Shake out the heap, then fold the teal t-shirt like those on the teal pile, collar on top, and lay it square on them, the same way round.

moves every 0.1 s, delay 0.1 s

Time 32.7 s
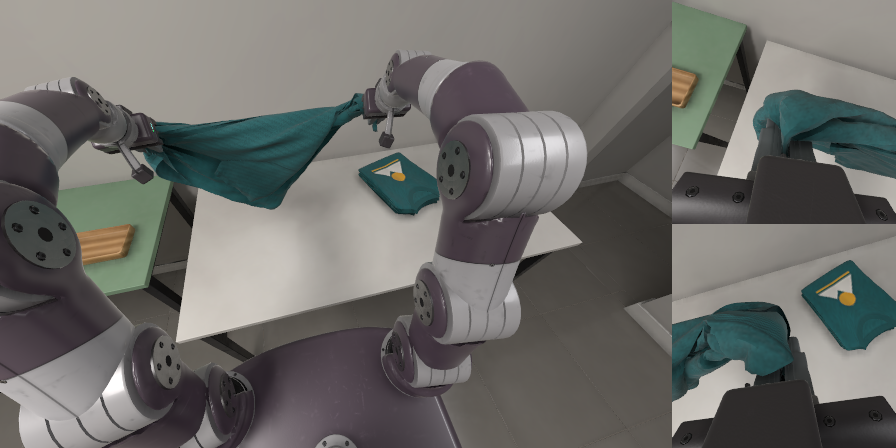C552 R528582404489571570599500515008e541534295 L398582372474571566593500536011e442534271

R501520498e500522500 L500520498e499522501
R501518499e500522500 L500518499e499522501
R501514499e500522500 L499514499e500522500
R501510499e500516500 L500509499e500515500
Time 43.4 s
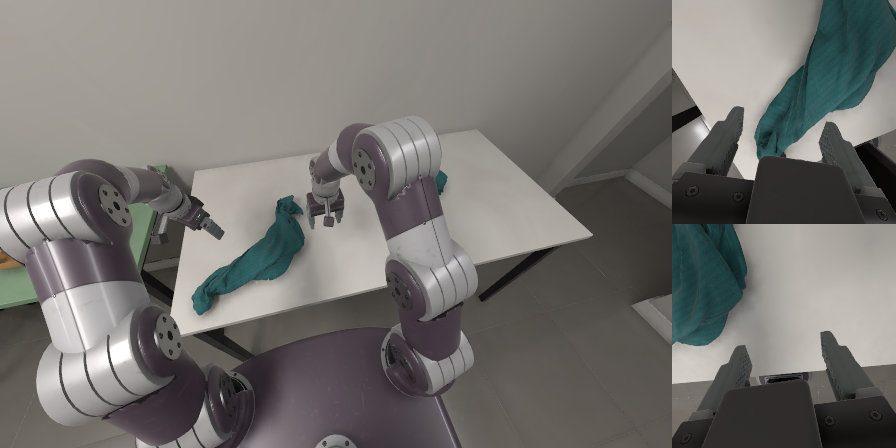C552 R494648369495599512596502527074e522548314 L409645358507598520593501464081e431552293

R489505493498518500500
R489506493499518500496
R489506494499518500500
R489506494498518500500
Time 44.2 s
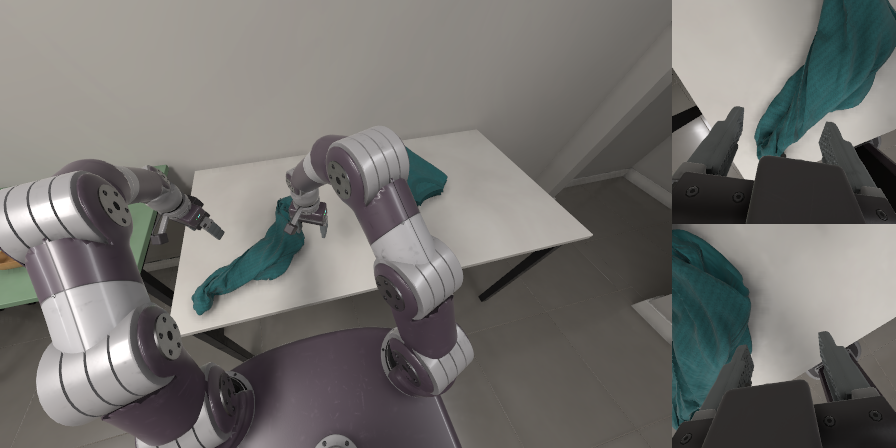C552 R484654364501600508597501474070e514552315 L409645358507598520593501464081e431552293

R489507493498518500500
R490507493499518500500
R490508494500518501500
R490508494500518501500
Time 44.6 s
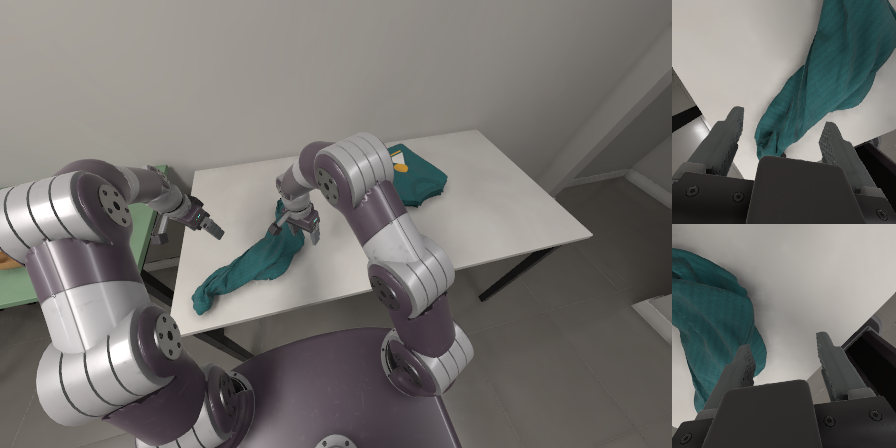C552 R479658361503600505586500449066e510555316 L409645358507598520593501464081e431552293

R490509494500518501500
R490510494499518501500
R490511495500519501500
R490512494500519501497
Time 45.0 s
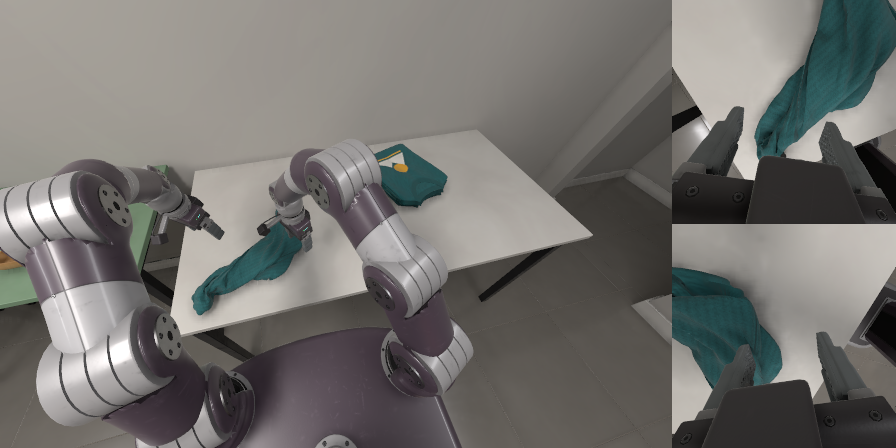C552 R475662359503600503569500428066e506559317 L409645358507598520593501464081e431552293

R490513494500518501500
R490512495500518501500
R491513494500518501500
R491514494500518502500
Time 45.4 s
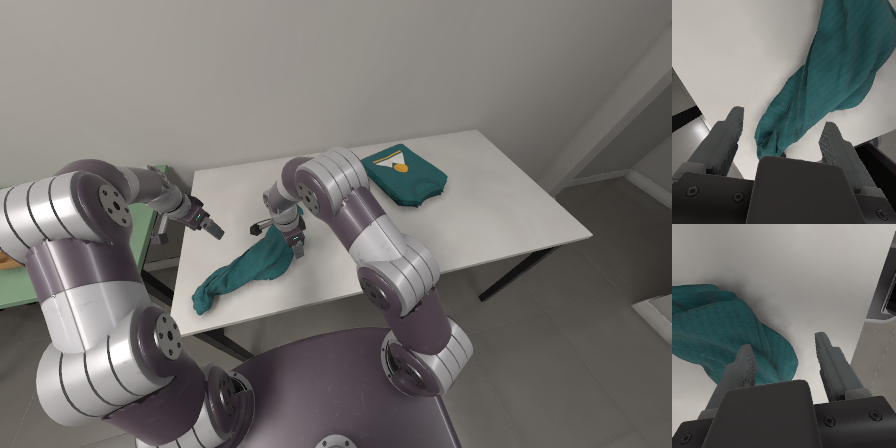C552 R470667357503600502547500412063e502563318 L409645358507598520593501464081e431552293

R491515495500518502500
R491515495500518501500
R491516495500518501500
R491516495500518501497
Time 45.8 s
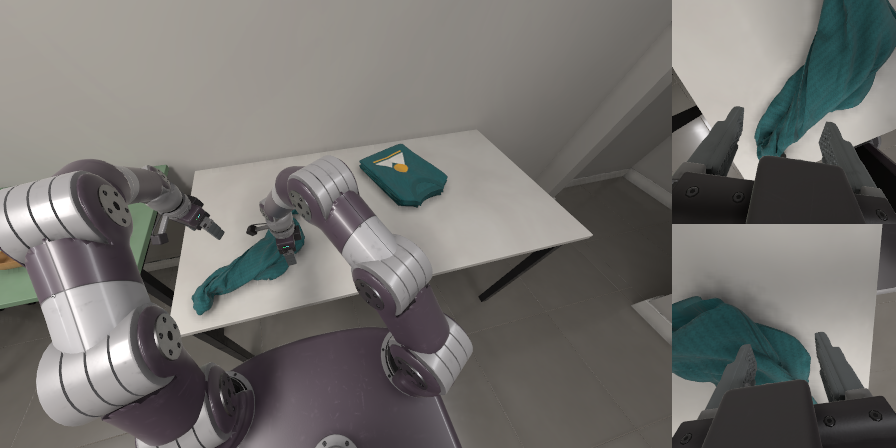C552 R466674355502600501522500402063e498567319 L409645358507598520593501464081e431552293

R491516495500518501500
R492515495500517501500
R493513496500514501500
R496510497500510501500
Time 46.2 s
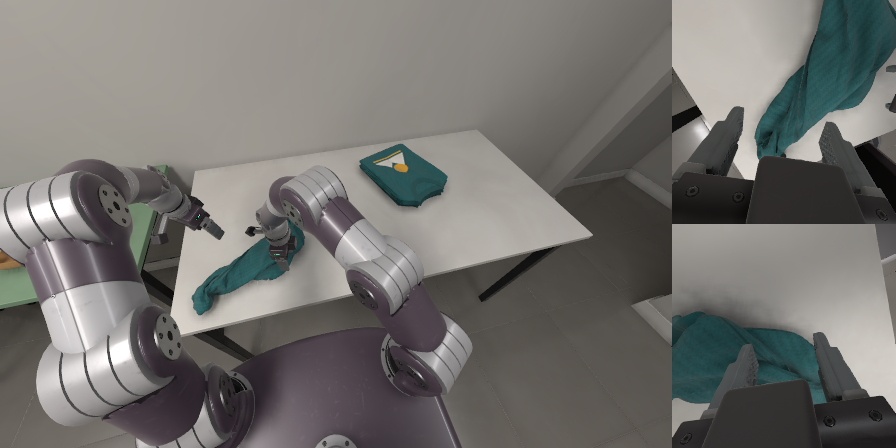C552 R462681353501600500495500400060e495573320 L409645358507598520593501464081e431552293

R498504498500506501500
hold
hold
hold
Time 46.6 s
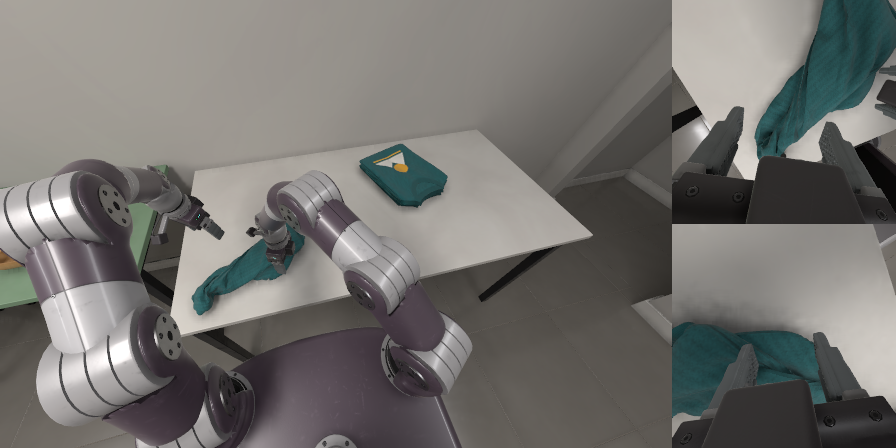C552 R460684353500600500485500401060e493575320 L409645358507598520593501464081e431552293

R500503499500501500500
R498507498500504500497
R495513496501507500500
R493516496501509500497
R493517495500510500500
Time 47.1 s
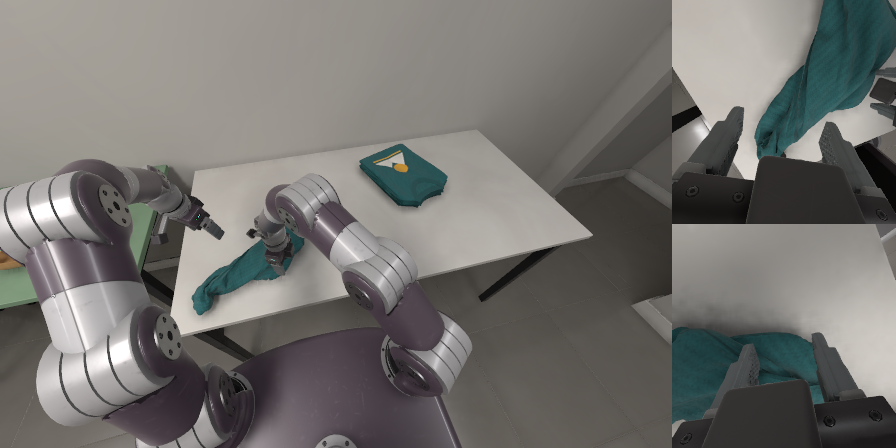C552 R459687352500600500480500402057e492577321 L409645358507598520593501464081e431552293

R494517495500510500500
R495514496500508501500
R497510497500506501497
R499504499501503501508
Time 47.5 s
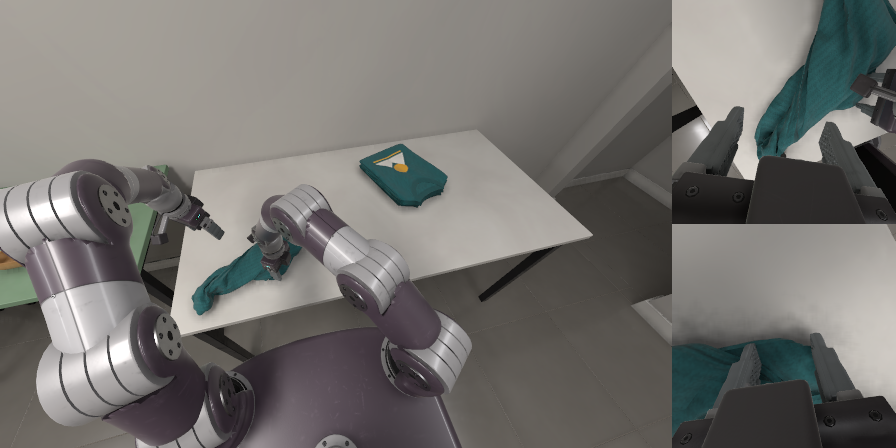C552 R456695350500600500466500406054e489584321 L409645358507598520593501464081e431552293

hold
R501502498
hold
R501501499
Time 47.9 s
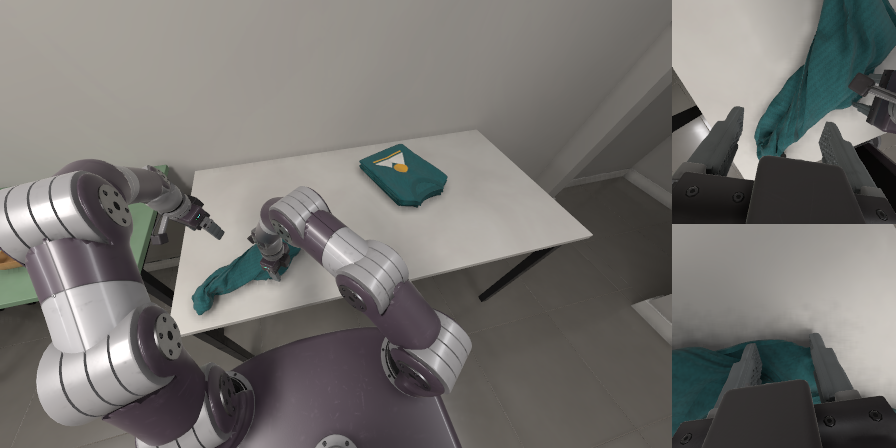C552 R455696350500600501464501407052e488584321 L409645358507598520593501464081e431552293

hold
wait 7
R501501499499499500490
R501501499499499500490
hold
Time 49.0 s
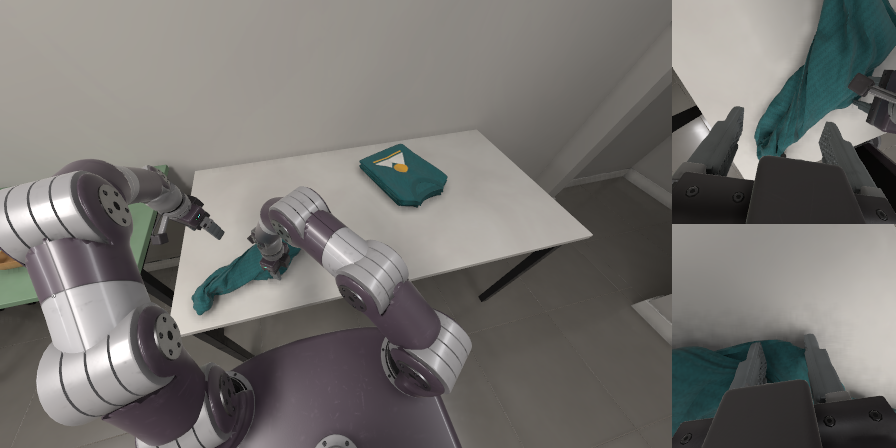C552 R455696350500600501464501407042e488584321 L409645358507598520593501464081e431552293

R502500499
R502500498500500500490
R501501499500500500490
R501501499500500500503
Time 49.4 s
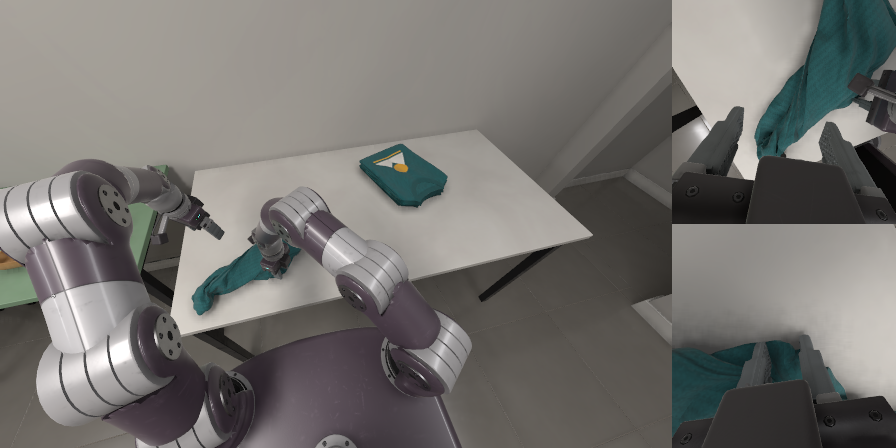C552 R455696350500600501464501407032e488585321 L409645358507598520593501464081e431552293

hold
R501500499500500500490
R501501500499500500490
hold
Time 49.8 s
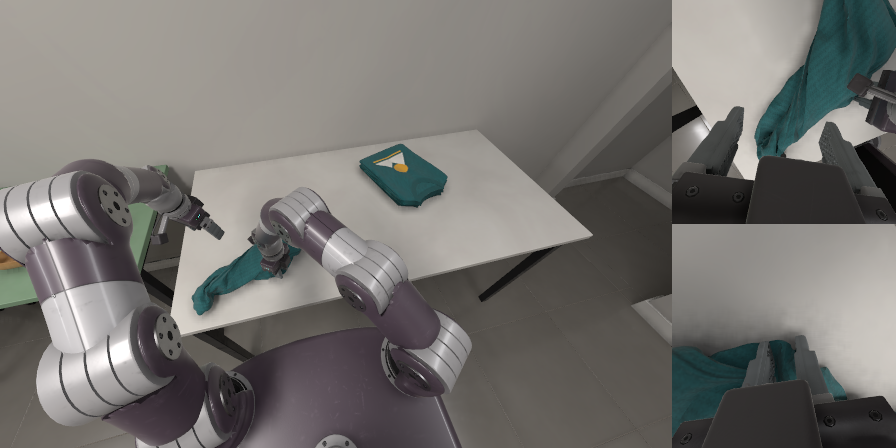C552 R455696350500600501464501407025e488585321 L409645358507598520593501464081e431552293

R501501499500500500500
R501501499500500500490
R501501499500500500490
R501501499500500500503
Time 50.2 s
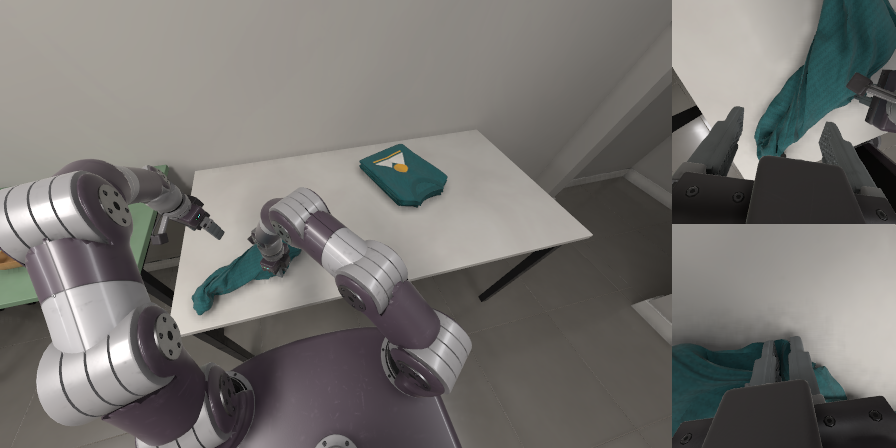C552 R455696350500600500464500407015e488585321 L409645358507598520593501464081e431552293

hold
R502501499500500500491
hold
hold
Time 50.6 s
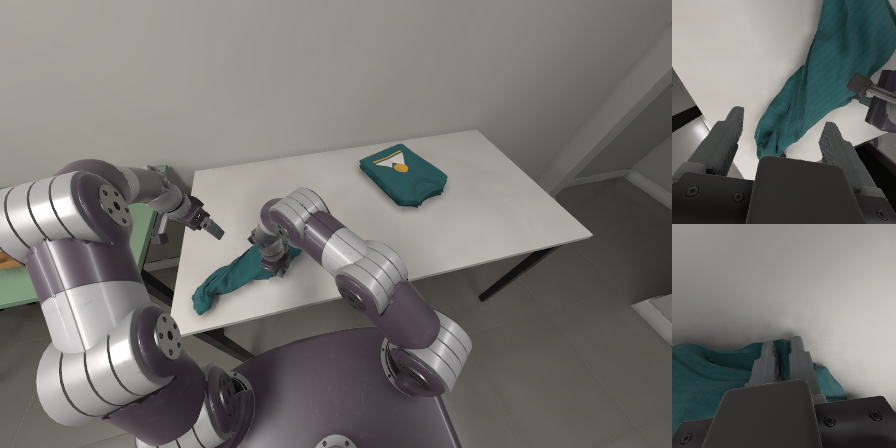C552 R455696350500600501464501407008e488585321 L409645358507598520593501464081e431552293

R501501499
R501501499499500500495
hold
R501502499500500500500
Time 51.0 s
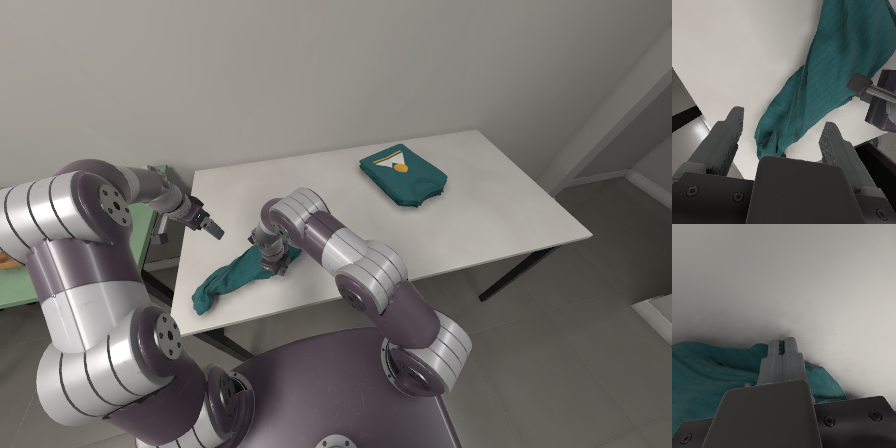C552 R455696350500600500464500407004e488585321 L409645358507598520593501464081e431552293

hold
R502501499
hold
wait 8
R503493500501496500500 L500500497501500500500
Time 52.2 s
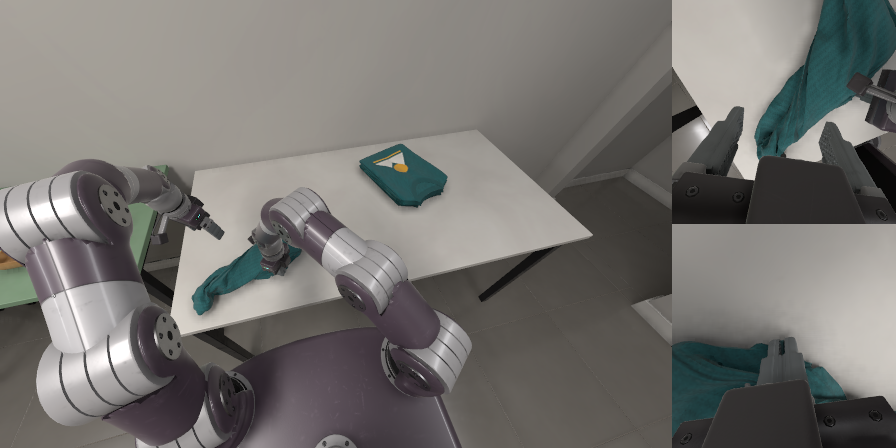C552 R455696350500600500464500407004e488585321 L409645358507598520593501464081e431552293

R504483501502492501500 L498500494502501499500
R505471502503487502500 L496501490504501498500
R506463503503484502500 L495501488505501498500
R507460504504482502500 L495501488506501498500
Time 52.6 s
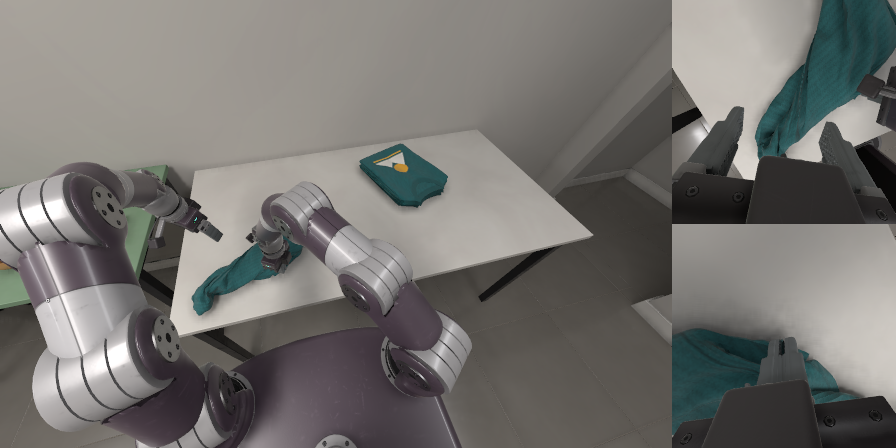C552 R456690351498600503474502403004e490579319 L408646356509597523593500463081e430551291

R507460506504481502500 L495502489505501498500
R507461506504481502500 L495502491505502497500
R506462506504482502500 L496502492505502497500
R506462507505482501500 L497501494506501498500
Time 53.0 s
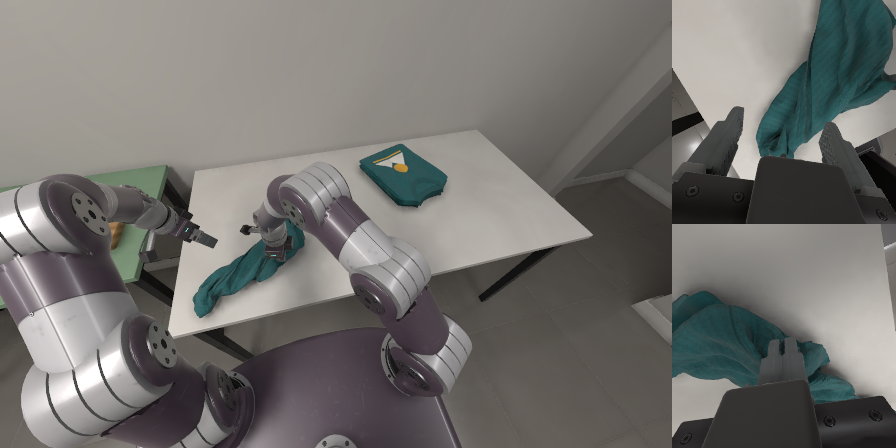C552 R459674353493599508501508400004e497566316 L405647352513594530592500461081e428551287

R507462508507483500500 L498501495505501498500
R508464508509483499500 L498501496505501498500
R507465510510483499500 L498502497505501498500
R507465511510484498500 L498502498505502498500
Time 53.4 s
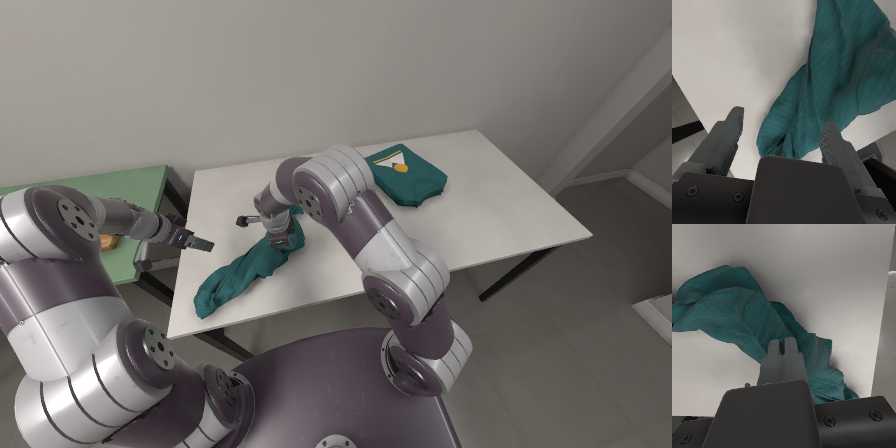C552 R461658357490598516526518405004e504556311 L403648350517591537591500460081e426551285

R506465512510484498500 L499501498504502498500
R506466513510484499500 L499501497504501498500
R506466513510484499500 L499501497505501498500
R507466514510484499500 L499502498505501498500
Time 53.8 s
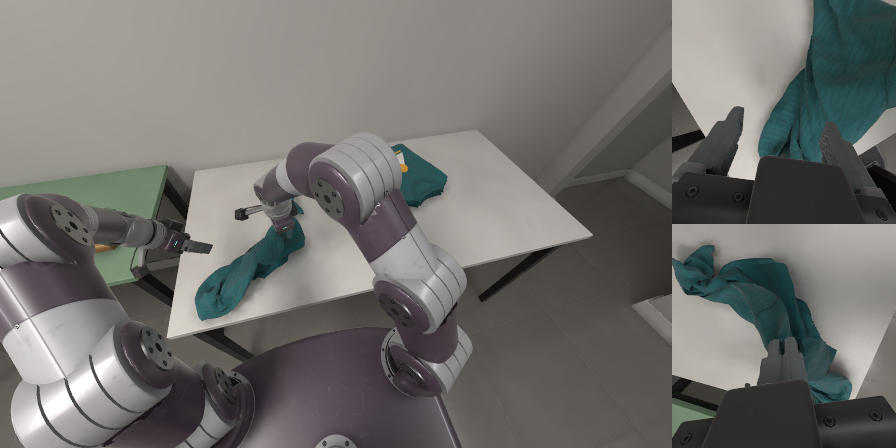C552 R463644362486595527548530418004e511548306 L402649349521588542590499457081e424553284

R506466514510484498500 L499501498505501498500
R505466514510484498500 L500501498504501498500
R505466514510484499500 L499500499505501498500
R505466514510483499500 L500501499505501498500
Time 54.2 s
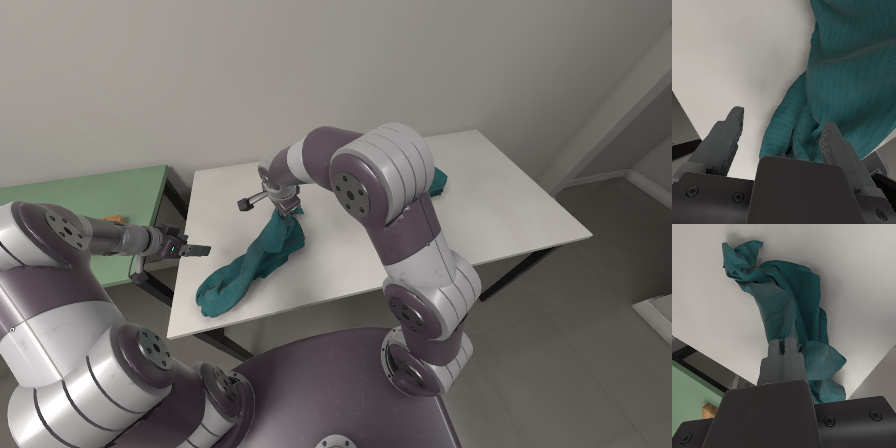C552 R465630368481591537566540436004e517543302 L401650348524584548590500456081e422554283

R505465514510483499500 L500500499505501498500
R505464514510484499500 L501500499505502498500
R505464514510484499500 L501500500505502498500
R505464513510484498500 L501501500504501498500
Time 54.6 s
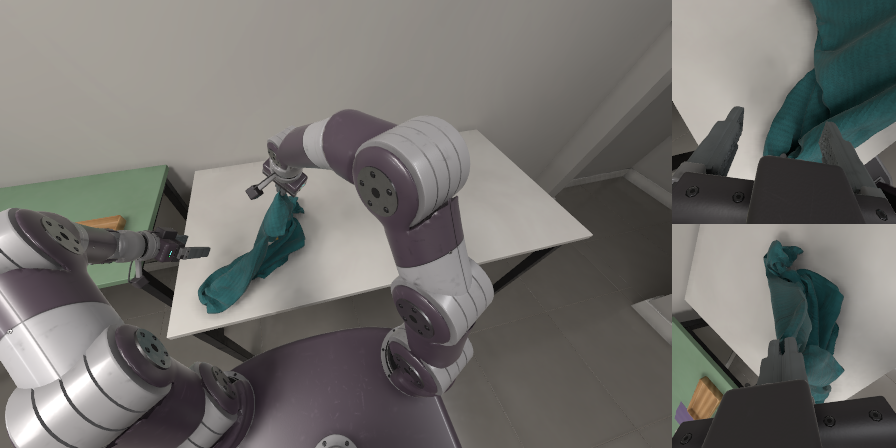C552 R467615374473585544580546461004e523540298 L401650348528580553589500454081e420556282

R505463512511485497500 L501501500504501498500
R505462512512487495500 L501500500505501497500
R506462513513488493500 L502500499505501497500
R506461513513489492500 L502500499505501498500
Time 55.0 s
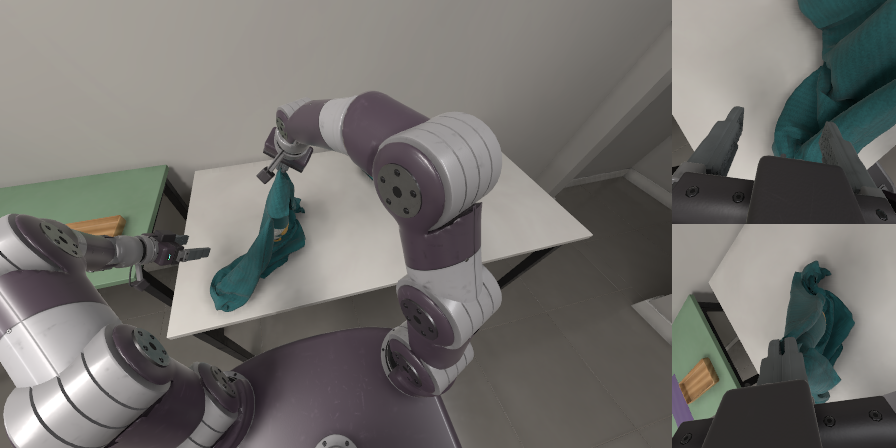C552 R469600380466579551588546486004e527537296 L401651349532575558588500452081e418558282

R505461513514489492500 L502500500505501498500
R505461512514489492500e502500498 L502500500504501497500e472481520
R505459513514489492500 L501500500504501497500
R505460513513489492500 L503503499505501497500
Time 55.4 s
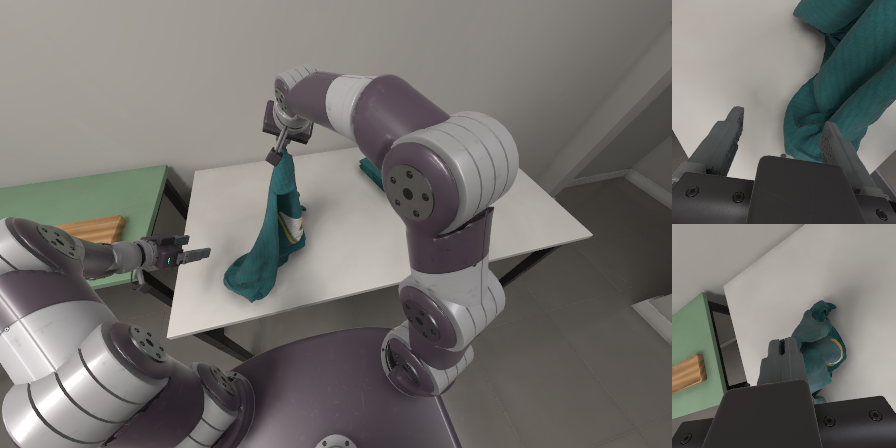C552 R470584386466572560593536509004e529537294 L401651349535570562587500451081e414558283

R505460513513489492500 L503504499505501497500
R506458512514489492500 L502500499505501497500
R506458511514489493500 L503499499505501497500
R505458512514489493500 L502499500505501498500
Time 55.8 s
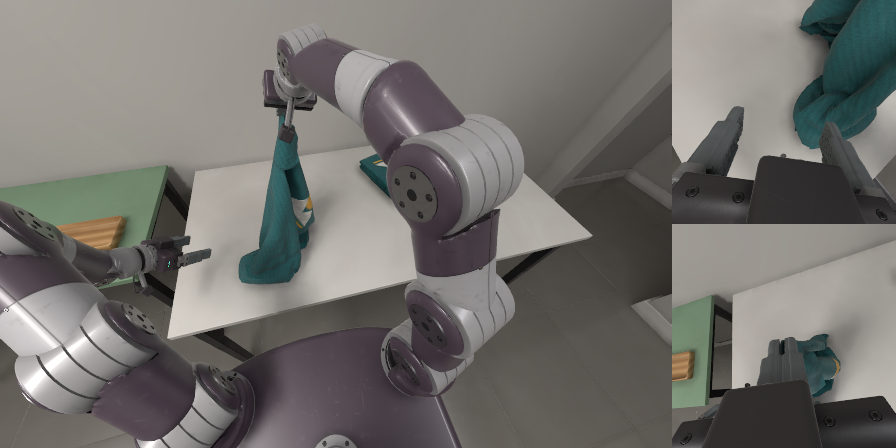C552 R473567391464564568593520530004e530537294 L402653349539564566586500449081e408557286

R504459512514490492500 L501499500505501498500
R503467510511492494500 L502500500
R502475506508494496500 L503501499502500499500
R502486503505496498500
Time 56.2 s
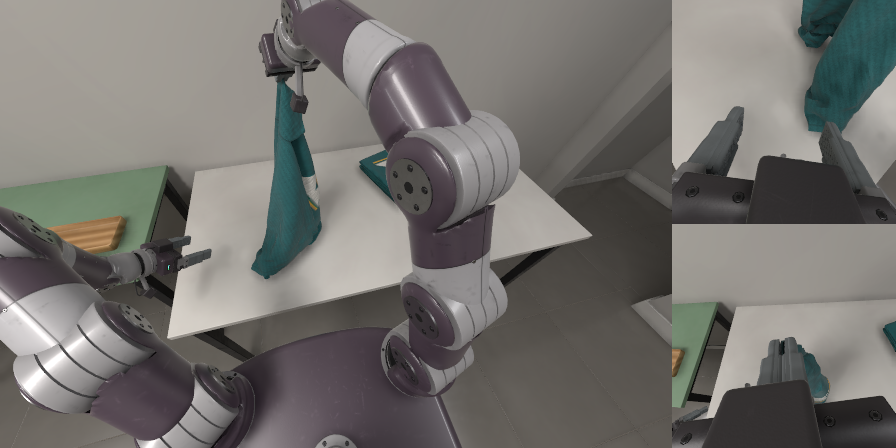C552 R473553396461556573590505544004e530537296 L402653349542559569586500448081e405560287

R502494500
hold
hold
hold
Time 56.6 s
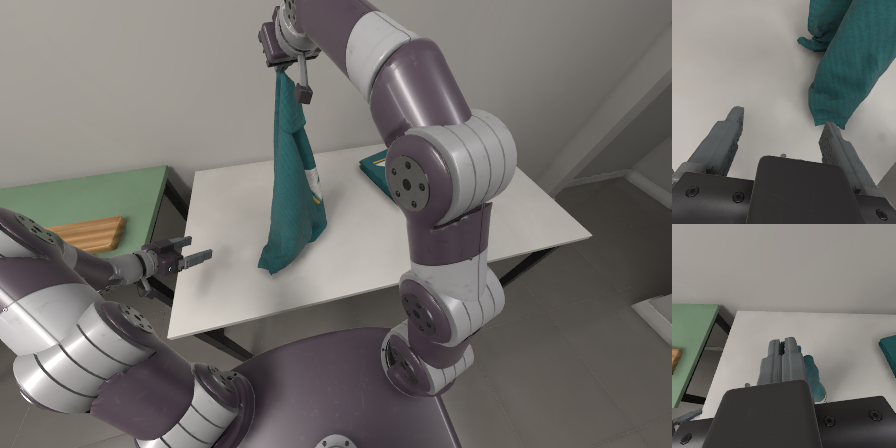C552 R474548397459553574588500548004e530537297 L402653349542558570586500448081e405560287

hold
hold
R502496498 L501496499
R502491498e500493500 L501491499e500493500
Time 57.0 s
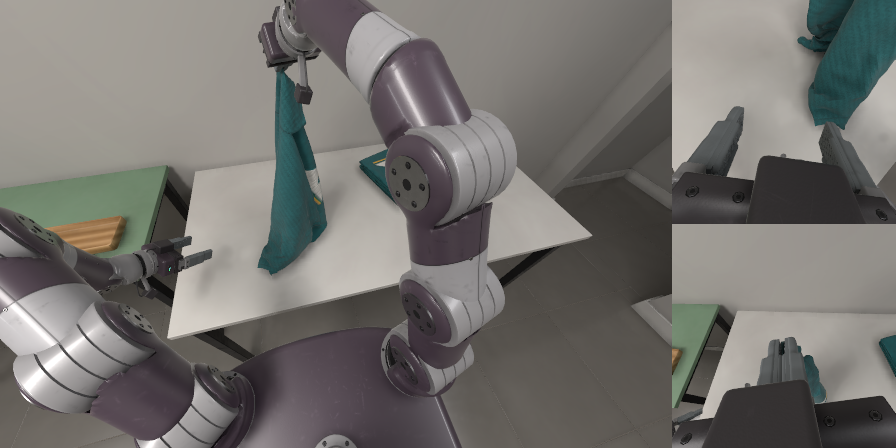C552 R474548397459553574588500548004e530537297 L402653349542558570586500448081e405560287

R502486499e500486500 L501486499e499488501
R502483499e500481500 L501483499e499483501
R502480499e500480501 L501480499e500481501
R501475499e499480501 L501475499e501477500
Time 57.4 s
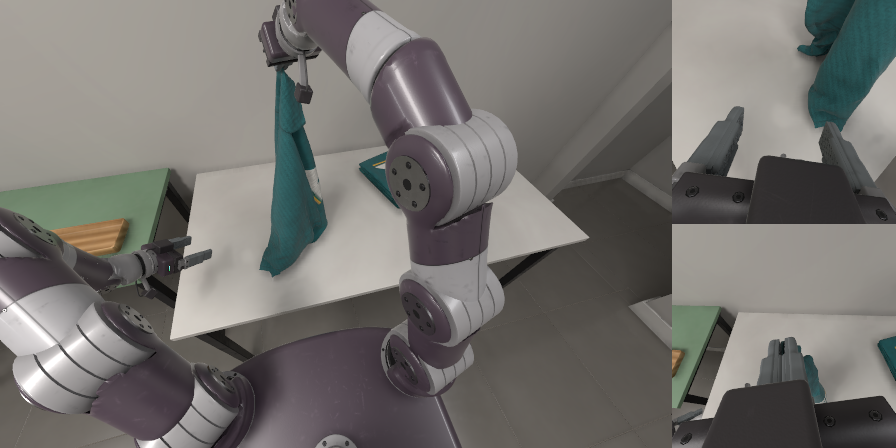C552 R474548397459553574588500548004e530537297 L402653349542558570586500448081e405560287

R501471499e498480503 L502471499e502475499
R502474498e499479502 L502474499e502477500
R502476499e500479501 L501476500e501479500
R502478499e500479501 L501478500e500479501
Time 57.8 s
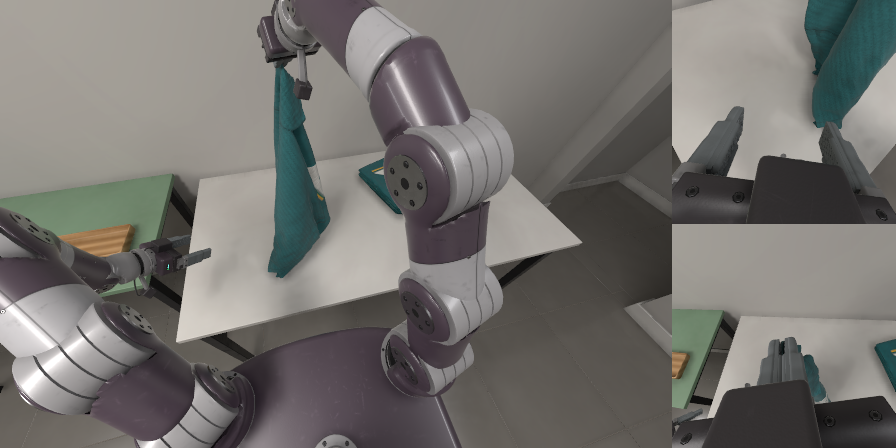C552 R474546397459553574588500548004e530537297 L402651349542558570586500448081e406559286

R501479499e500479500 L501479499e499480501
R501479499e500479500 L501479499e499480501
R502477499e500479501 L501477499e500479500
R502477498e500479500 L502478499e500479501
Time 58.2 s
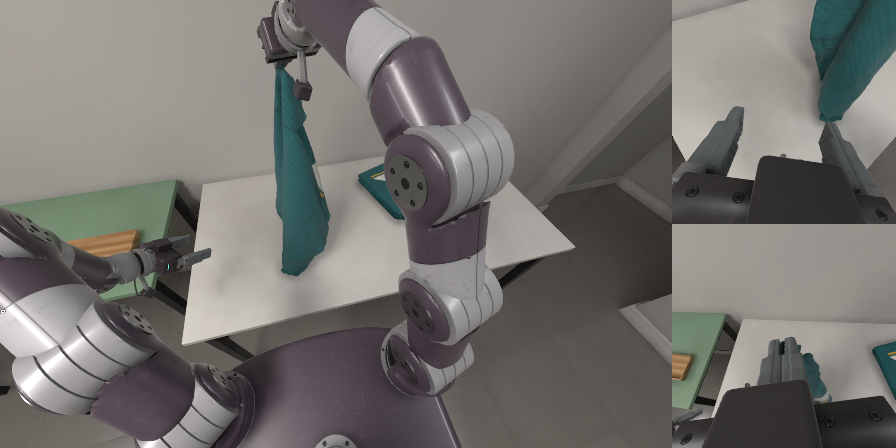C552 R474547397459553574588500548004e530537297 L402652349542558570586500448081e406559286

R502477498e500479500 L502477499e500479500
R502478499e500479500 L501478499e500480501
R502477499e499479501 L501477499e500479501
R502478499e500479500 L501478499e499480501
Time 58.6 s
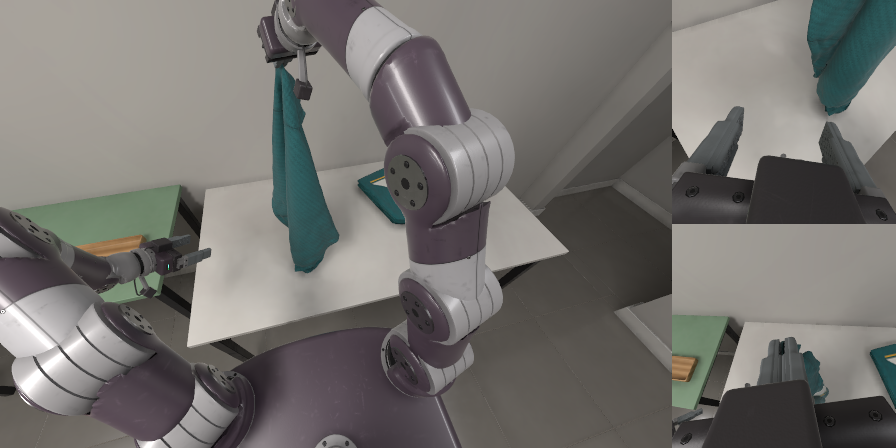C552 R474546397459553574588500548004e530537297 L402651349542558570586500448081e406559286

R501478498e500479500 L501478499e500479501
R501479498e500479500 L501479499e499480501
R502478499e500479501 L502479499e500480501
R502477499e500479501 L502477499e500479501
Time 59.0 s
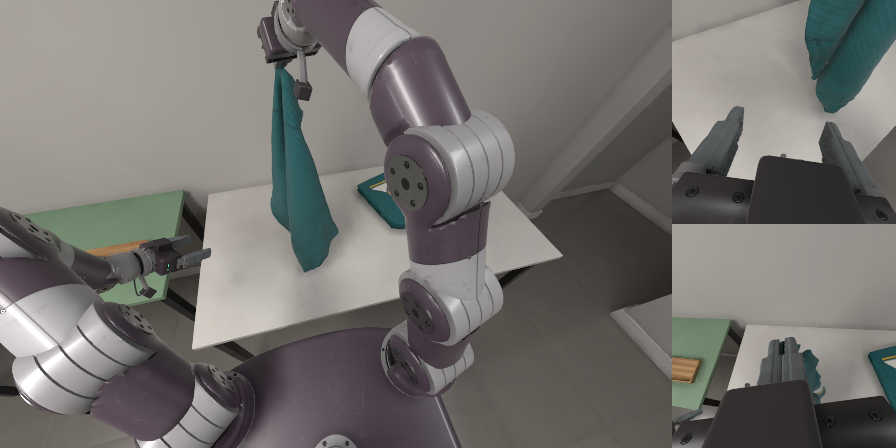C552 R474547397459553574588500548004e530537297 L402652349542558570586500448081e406559286

R502477499e500479501 L501477499e500478501
R502477498e500479500 L501477499e500479500
R502478498e500479500 L501478499e500480500
R502478499e499479501 L502477499e500479500
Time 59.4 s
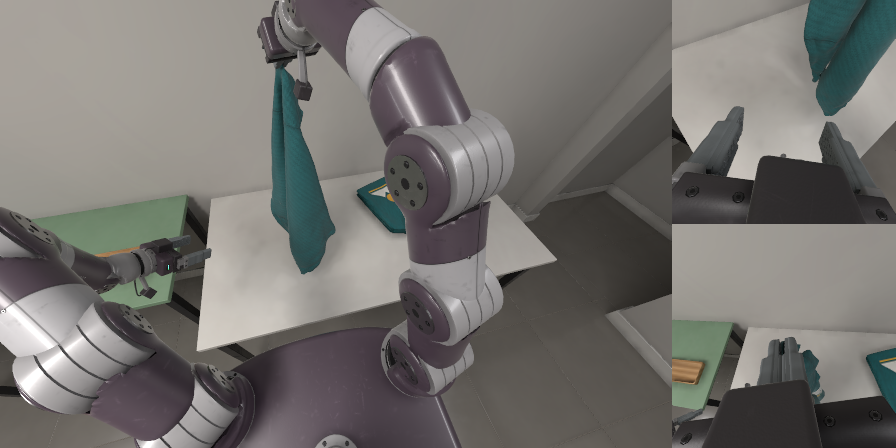C552 R474546397459553574588500548004e530537297 L402652349542558570586500448081e406559286

R502477499e499479501 L502477499e500479501
R502478499e500479500 L501478499e500480501
R502479498e500479500 L501479499e499480501
R502481498e500479500 L501481499e498481502
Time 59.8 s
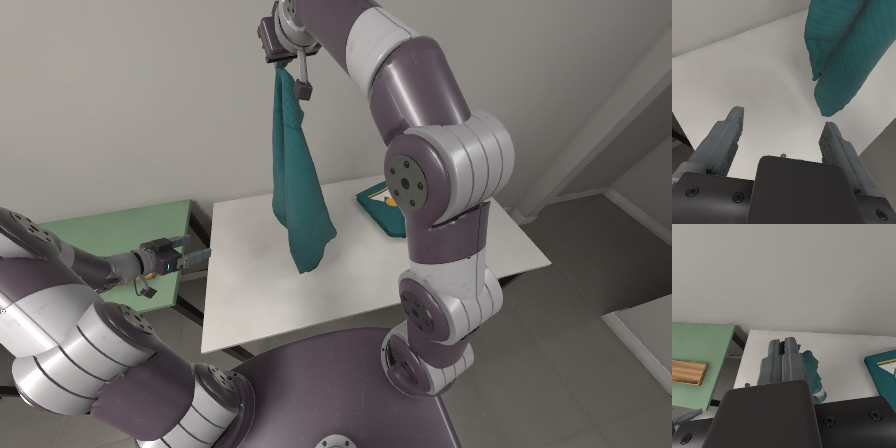C552 R474547397459553574588500548004e530537297 L402652349542558570586500448081e406559286

R502484498e500479499 L502485499e497484503
R502488499e500485500 L501489499e498489502
R502493499 L501494499
L502497499
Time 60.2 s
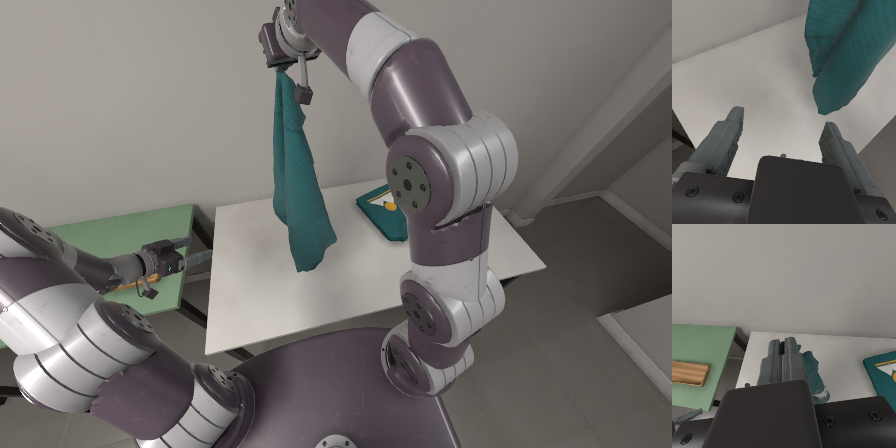C552 R474548397459553574588500548004e530537297 L402654349542558570586500448081e405560287

hold
hold
hold
hold
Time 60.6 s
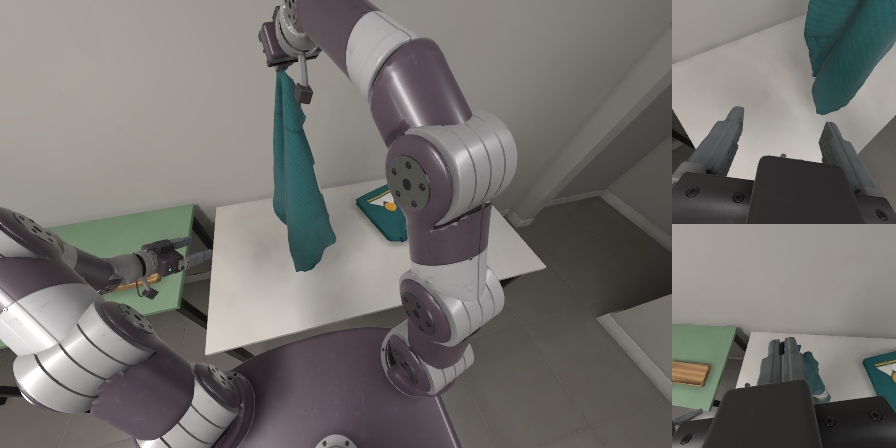C552 R474548397459553574588500548004e530537297 L402653349542558570586500448081e405560286

hold
hold
hold
hold
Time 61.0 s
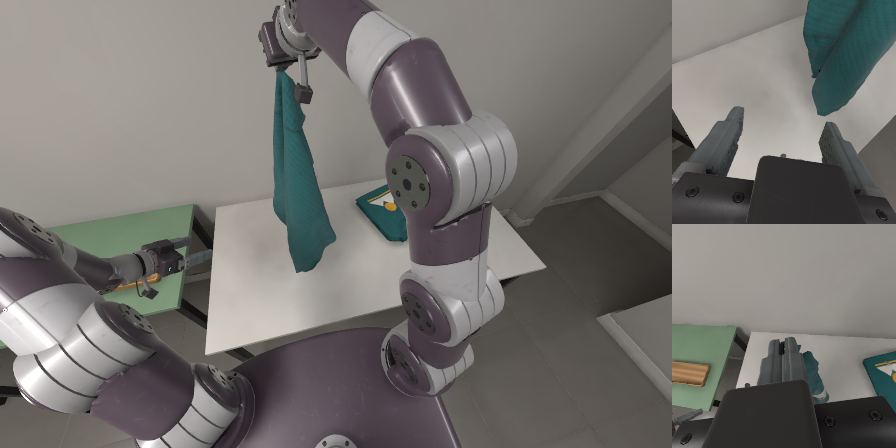C552 R474548397459553574588500548004e530537297 L402653349542558570586500448081e405560287

R502499498
hold
hold
hold
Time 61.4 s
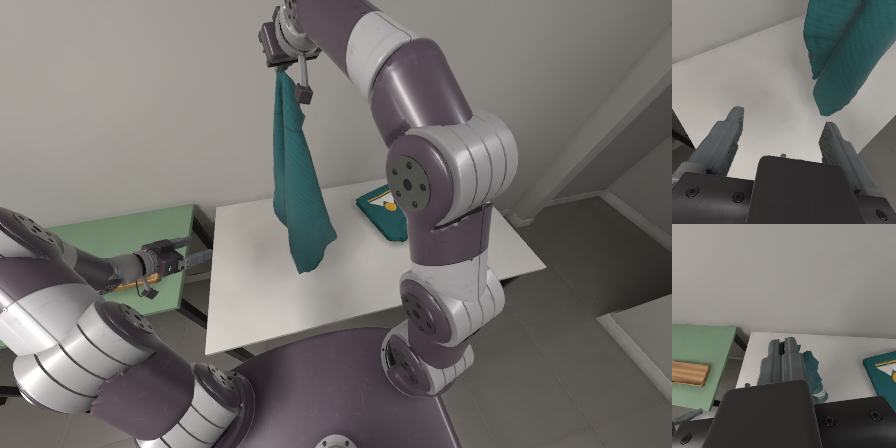C552 R474548397459553574588500548004e530537297 L402653349542558570586500448081e405560287

hold
hold
hold
hold
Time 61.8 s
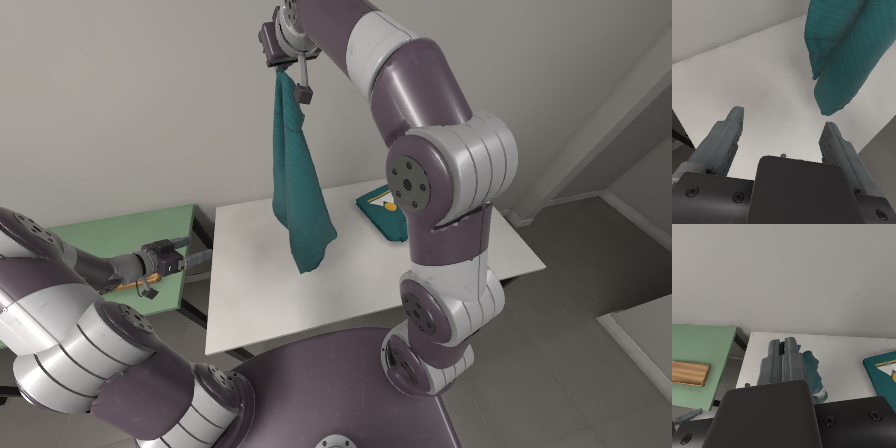C552 R474548397459553574588500548004e530537297 L402653349542558570586500448081e405560287

hold
hold
hold
hold
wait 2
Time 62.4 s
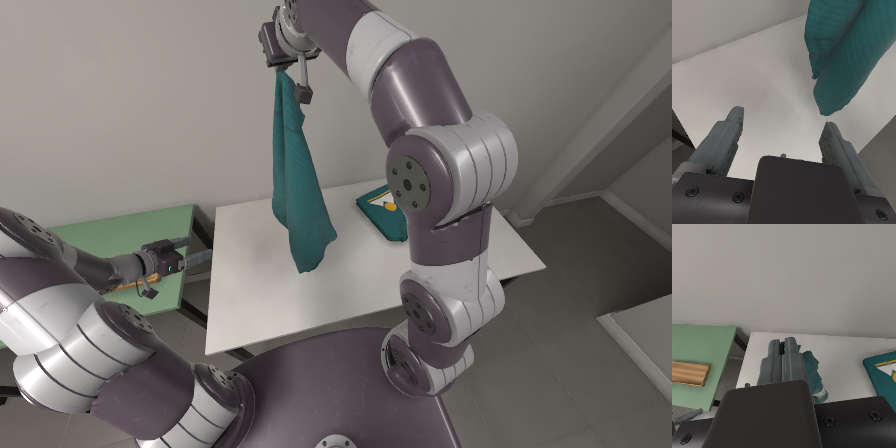C552 R474548397459553574588500548004e530537297 L402653349542558570586500448081e405560287

hold
hold
hold
hold
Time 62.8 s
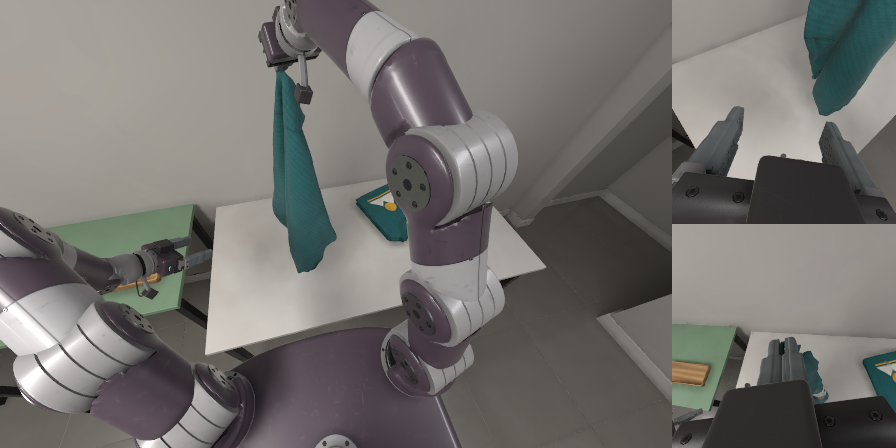C552 R474548397459553574588500548004e530537297 L402653349542558570586500448081e405560287

hold
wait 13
R503498497501498500500
R503498495502496499500
R505498492503493499500
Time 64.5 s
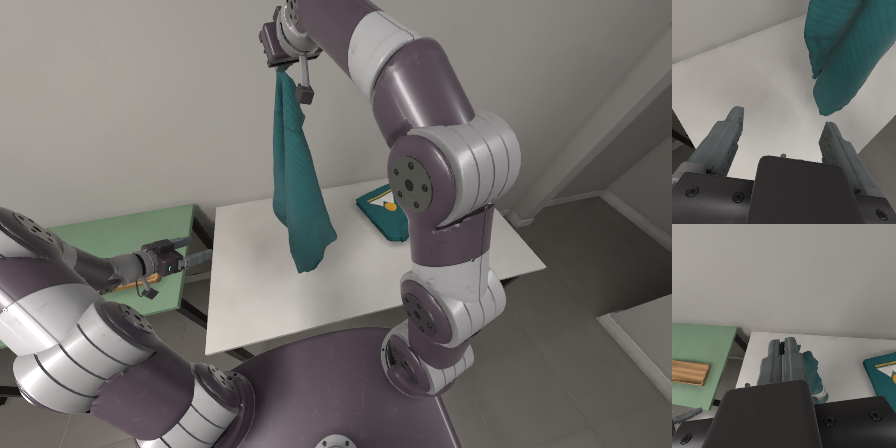C552 R474548397458553574587500550004e531537296 L402653349542558570586500448081e405560286

R506498491503490499500
R506497490503489499500
R506498490503490499500
R506498490503490499500
